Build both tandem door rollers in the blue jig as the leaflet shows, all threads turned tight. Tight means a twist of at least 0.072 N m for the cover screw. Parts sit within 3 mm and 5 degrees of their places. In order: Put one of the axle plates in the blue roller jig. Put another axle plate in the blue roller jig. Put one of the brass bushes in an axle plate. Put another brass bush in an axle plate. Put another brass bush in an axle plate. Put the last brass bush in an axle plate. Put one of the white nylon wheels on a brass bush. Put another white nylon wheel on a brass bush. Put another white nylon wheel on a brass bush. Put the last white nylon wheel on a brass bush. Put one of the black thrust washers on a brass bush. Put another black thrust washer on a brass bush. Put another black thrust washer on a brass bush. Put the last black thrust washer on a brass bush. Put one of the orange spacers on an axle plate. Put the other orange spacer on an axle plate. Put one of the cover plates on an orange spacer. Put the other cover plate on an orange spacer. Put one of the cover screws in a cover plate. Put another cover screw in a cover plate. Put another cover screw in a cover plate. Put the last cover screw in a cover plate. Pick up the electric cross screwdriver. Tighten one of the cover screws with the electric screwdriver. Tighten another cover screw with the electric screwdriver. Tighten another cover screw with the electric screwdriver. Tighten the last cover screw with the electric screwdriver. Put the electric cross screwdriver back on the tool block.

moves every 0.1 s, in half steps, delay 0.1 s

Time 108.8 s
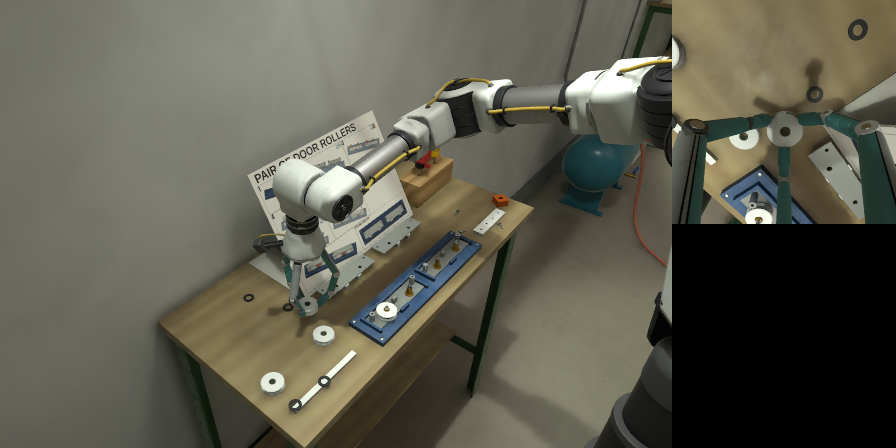C537 R484690436499600500531500595036t500477699i521513699m478513699e563602482

R636486576
R634488576
R634488576
R634486576
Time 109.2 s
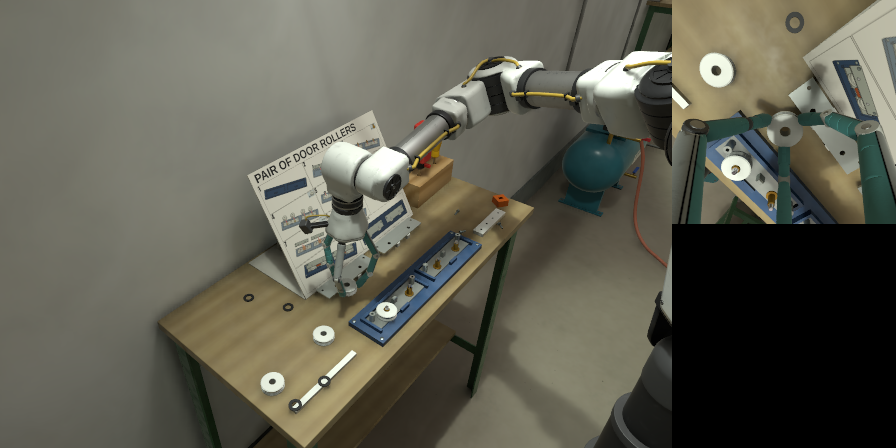C537 R505688449499600500531500595036t500477699i521513699m478513699e582596495

R634486576
R634486576
R634486576
R634486576
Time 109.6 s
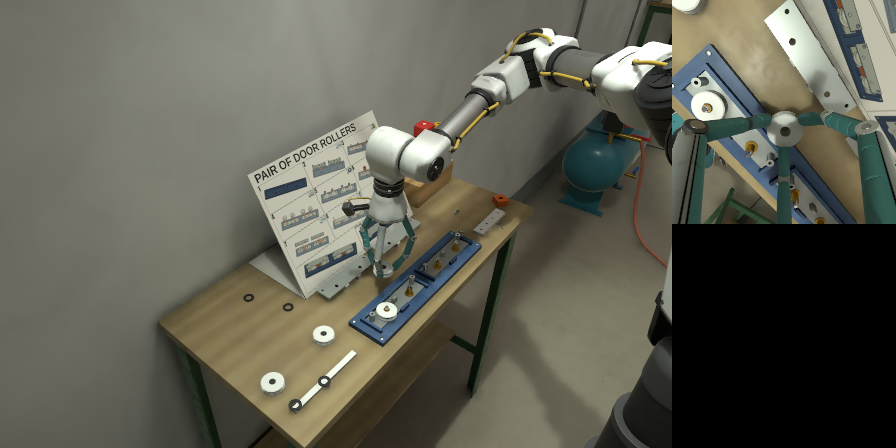C537 R525687461499600500531500595036t500477699i521513699m477513699e602585503

R634486576
R634486576e615398499
R634486576e617396491
R631486573
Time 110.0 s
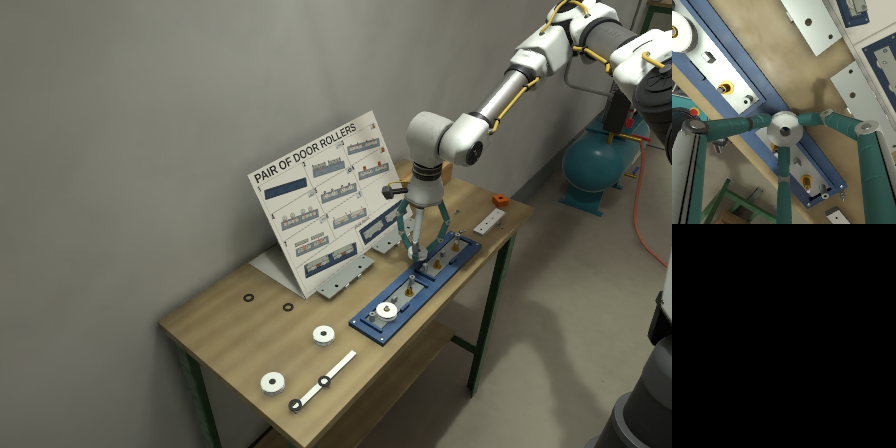C537 R546685473499600500531500595036t500477699i521513699m477513699e621569505

R623490570
R599502555
R570514536
R538514520
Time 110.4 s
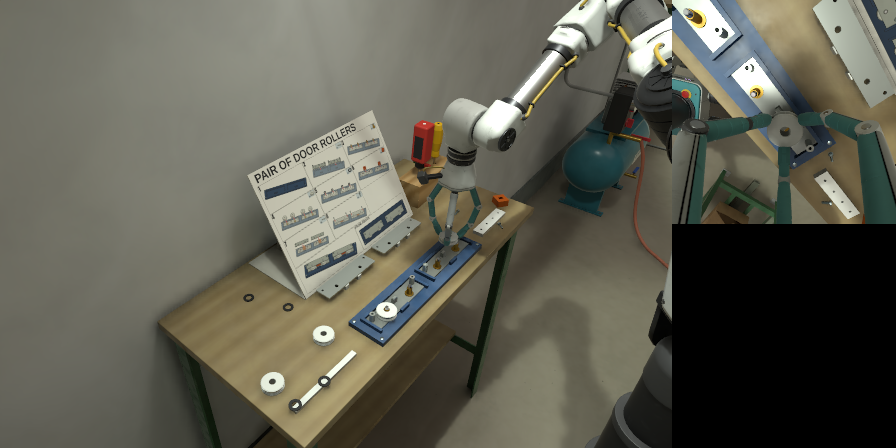C537 R565684484499600500531500595036t500477699i521513699m477513699e636555502

R519510509500500498500
hold
hold
hold
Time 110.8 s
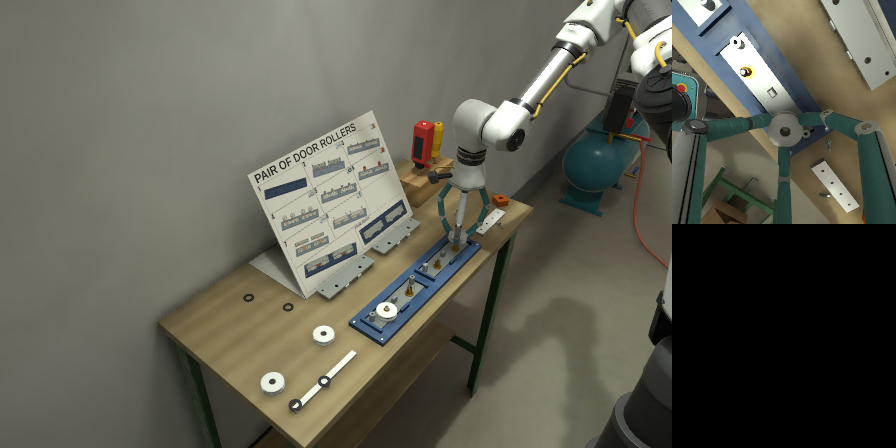C537 R570686487500600500531500595036t500477699i521513699m477513699e638553502

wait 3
R499498496
hold
hold
R498498498
